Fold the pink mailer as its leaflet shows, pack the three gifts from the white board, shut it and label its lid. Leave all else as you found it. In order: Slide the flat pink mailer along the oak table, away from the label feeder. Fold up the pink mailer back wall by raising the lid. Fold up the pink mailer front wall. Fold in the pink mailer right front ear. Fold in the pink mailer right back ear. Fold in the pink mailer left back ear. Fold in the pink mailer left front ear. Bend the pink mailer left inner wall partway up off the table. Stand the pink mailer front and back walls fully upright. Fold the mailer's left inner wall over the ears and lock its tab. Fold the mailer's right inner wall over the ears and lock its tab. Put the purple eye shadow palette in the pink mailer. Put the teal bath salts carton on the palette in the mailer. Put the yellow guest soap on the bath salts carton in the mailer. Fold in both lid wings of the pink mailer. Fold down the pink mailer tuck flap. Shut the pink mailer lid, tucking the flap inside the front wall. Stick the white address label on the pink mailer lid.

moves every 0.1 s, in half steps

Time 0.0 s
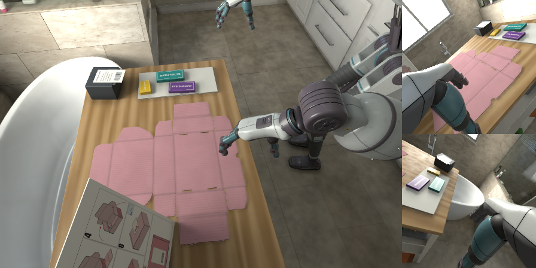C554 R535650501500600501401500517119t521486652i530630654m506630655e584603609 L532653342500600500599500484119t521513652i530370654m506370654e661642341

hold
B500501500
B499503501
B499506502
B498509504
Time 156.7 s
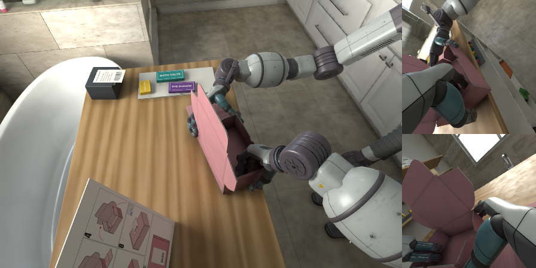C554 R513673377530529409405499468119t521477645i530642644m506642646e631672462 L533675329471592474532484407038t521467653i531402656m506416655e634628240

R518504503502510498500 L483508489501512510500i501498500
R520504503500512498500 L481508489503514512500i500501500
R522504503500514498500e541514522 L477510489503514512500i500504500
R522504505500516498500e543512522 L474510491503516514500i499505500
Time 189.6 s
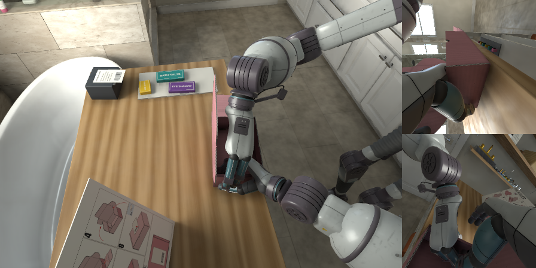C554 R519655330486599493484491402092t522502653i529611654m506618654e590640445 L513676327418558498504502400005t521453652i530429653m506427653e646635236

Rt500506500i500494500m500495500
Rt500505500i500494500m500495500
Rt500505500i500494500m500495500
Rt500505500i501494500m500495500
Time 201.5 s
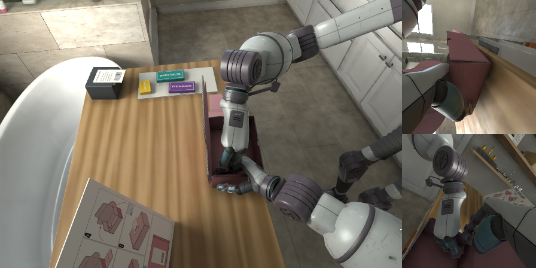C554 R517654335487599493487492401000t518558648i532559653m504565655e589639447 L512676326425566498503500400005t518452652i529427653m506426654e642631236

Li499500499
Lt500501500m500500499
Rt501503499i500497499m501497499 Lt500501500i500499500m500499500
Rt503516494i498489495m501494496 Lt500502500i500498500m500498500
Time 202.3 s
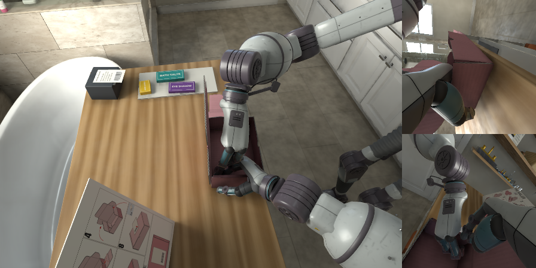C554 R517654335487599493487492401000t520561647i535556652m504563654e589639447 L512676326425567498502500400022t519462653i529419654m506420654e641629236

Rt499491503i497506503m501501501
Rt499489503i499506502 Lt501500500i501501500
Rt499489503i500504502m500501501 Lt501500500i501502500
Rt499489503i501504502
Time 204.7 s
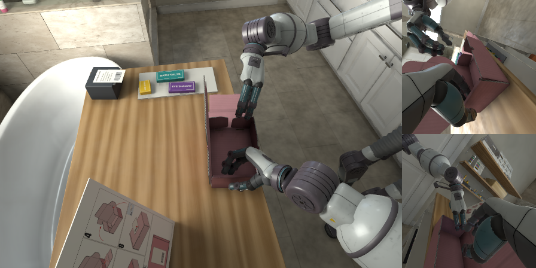C554 R533647376479586453480449416030t520533652i531583655m505583655e627655489 L520666327437578495517508402026t521465653i530419654m506419654e643627233

R544526605470506502500t501501501 L522446501511480477500
R544530603470506502500m500499500 L522446503511482477500t500498500m500501500
R542536601468506502500t501501500i499499499 L513460519511480477500t500495500i500503500m500504500
R541544598470506502500t501501500 L504472540513478475500i500504500m500505500
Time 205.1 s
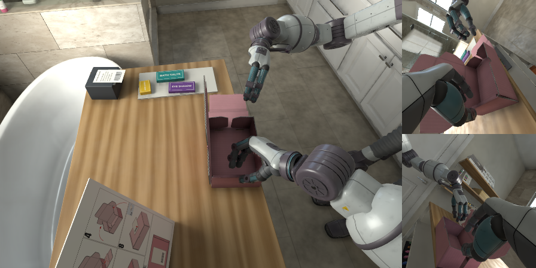C554 R541652395475574437479432429028t521533653i530582655m505582655e652662499 L525655327451587494532512406024t521464653i530419654m506420654e641624233

R531562590474506503500 L495492558514476473500t500495500m500505500
R522578579478504503500 L491500562514476471500t500495500i500504500m500505500
R511592561486502501500 L489516555514476471500i500504500m500505500
R502598544e533524476 L487528547516476473500t500496500i500504500m500505500
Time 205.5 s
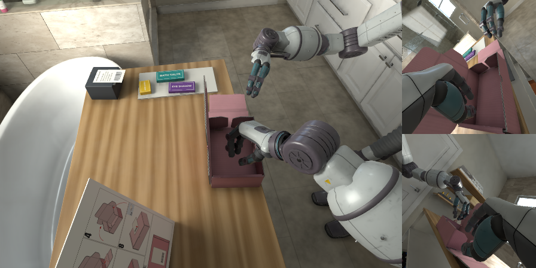C554 R546665411472562427478422442027t521534653i530581654m505582655e670671494 L524655339471596497549513414012t521458653i530424654m506427654e632627242

R471582524 L490546535513478475500t500495500i500504500m500505500
R439556511 L491558524513478477500i500504500m500505500e486524529
R440524501 L493572512509486484500t500495500i500504500m500505500
R470512498 L496584504504494492500t500495500i500504500m500505500
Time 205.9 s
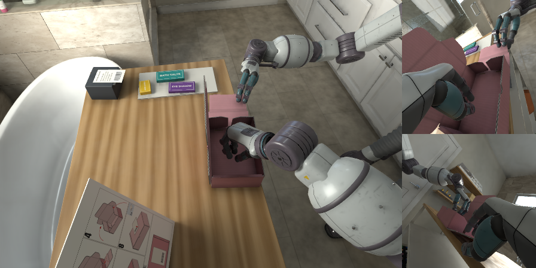C554 R538677414472562427478421442027t521534653i530581654m505582655e664673489 L523666345486599503563511423001t521453653i530429654m506433655e629632248

L502572500i500505500
L502542500t500497500i500505500
L502522500i500502500
L500522500t501490497i499505498m500503499
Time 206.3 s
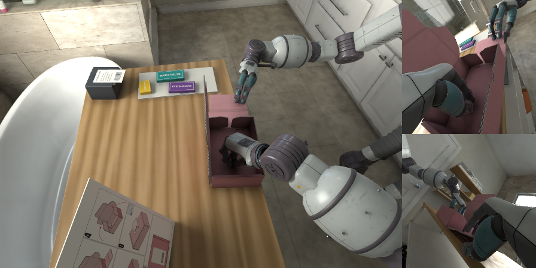C554 R537678414472562427478422442027t521534653i530581654m505582655e663673489 L523677345487599503563511423000t521450654i530433655m506436655e631636250

L498524500t501485495i499508497m500504498
L498530500t503477491i499514494m501507496
L500530500
Lt503481492i500514494
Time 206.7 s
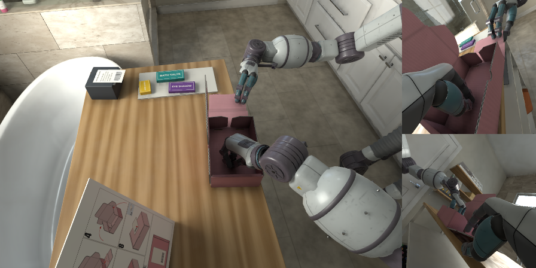C554 R538678414472562427478422442027t521534653i530581654m505582655e664673489 L523678345486599503563511423000t520444652i530433655m506437654e631637250

Lt504480490i499515493
Lt504478490i499516493m500507496
Lt505474488i498519491m500509495
hold
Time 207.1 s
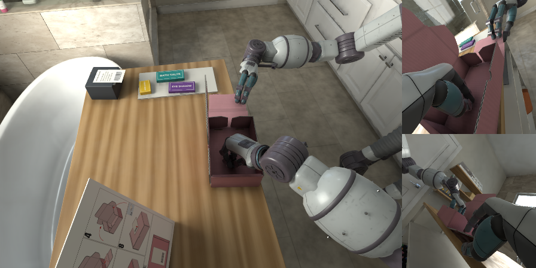C554 R538678414472562427478422442027t521534653i530581654m505582655e664673489 L523678345487599504563511423000t519444651i528433654m505438653e631637250

Lm501508496
R492500500 Li502519492
R490498501
hold
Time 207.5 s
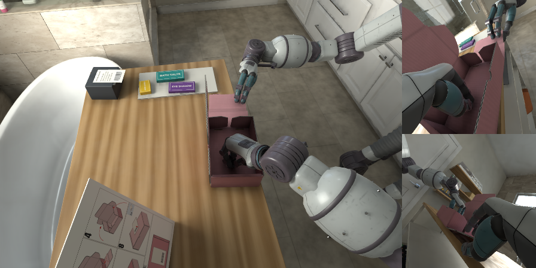C554 R537677414472562427478422442027t521534653i530581654m505582655e663673489 L523678345486599504563511423000t520444651i529433654m505438653e631637250

hold
hold
R475468489506492496500
R453434475514482495500
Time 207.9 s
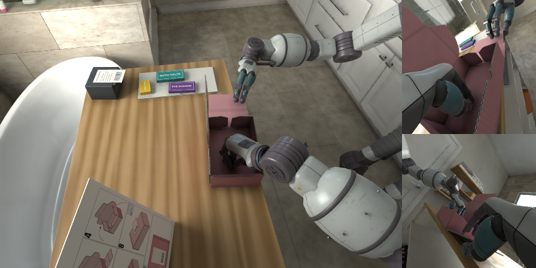C554 R535673413475564428479424439027t521534653i530581654m505582655e661672489 L523678345486599504563512424000t520443651i529433654m505438653e631637250

R436412462518476495500
R443422451518476493500
R459426438520478495500
R478430425520478497500
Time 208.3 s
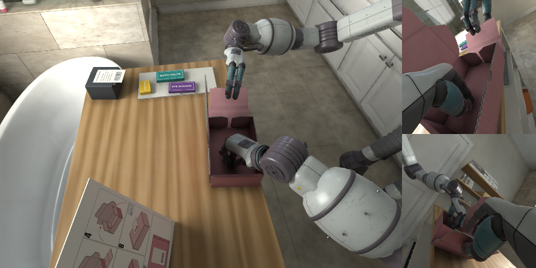C554 R526658403489575435488434426028t521533653i530581654m505582655e636661491 L523678345486599504563512424000t520443651i529433654m505438653e631637250

R491442413520486497500
R495454404520494497500
R498472398520500497500e443472479
R497486408516500497500t500502500
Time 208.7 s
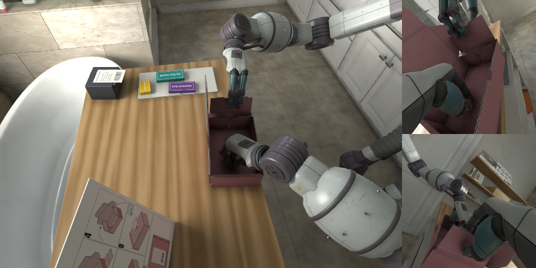C554 R526650384493584446490446417028t521533653i530581654m505582655e622654487 L523678345486599504563512424000t520443651i529433654m505438653e631637250

R497500480502500498500
R497506560488500501500
R496504612480502503500t500502500
R497500618480502503500
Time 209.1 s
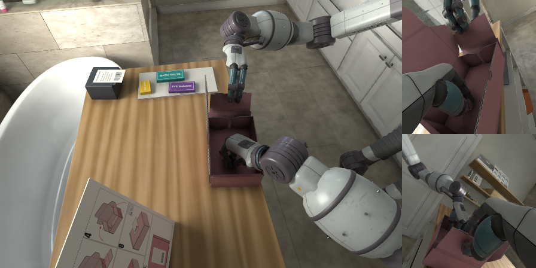C554 R526650395492580440490440421027t521534653i530581654m505582655e625654490 L523678345486599504563512424000t520443651i529433654m505438653e631637250

R496498614482506503500
R494498606486508501500e548500539
R496500570492506502500t500499500e532498530
R496502532496504500500t500499500
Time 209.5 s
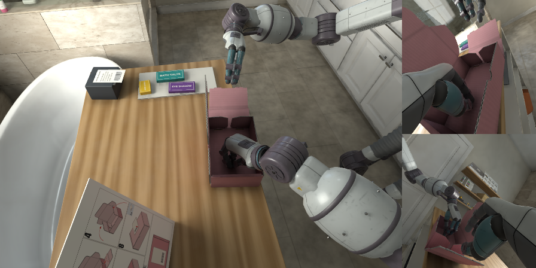C554 R526648412488574434488433427026t521535653i530581654m505582655e633654497 L523678345486599504563512424000t520443651i529433654m505438653e631637250

hold
hold
R496502500
hold
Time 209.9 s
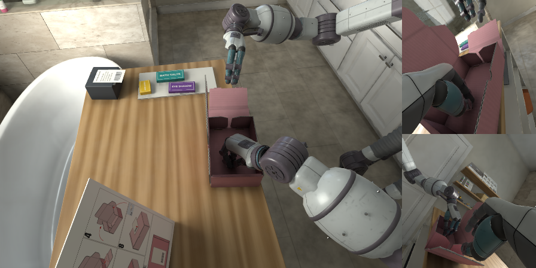C554 R526649412488574434487433427027t521534653i530581654m505582655e634655497 L523678345486599504563512424000t520443651i529433654m505438653e631637250

hold
R496506502
hold
hold
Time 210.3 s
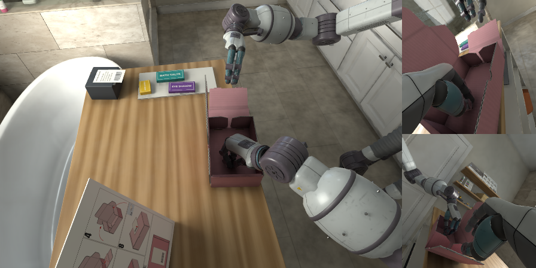C554 R526649412488574434487433427027t521534653i530581654m505582655e634655497 L523678345486599504563512424000t520443651i529433654m505438653e631637250

hold
R492522528500498500500
R487542557498494500500
R486558573498494500500
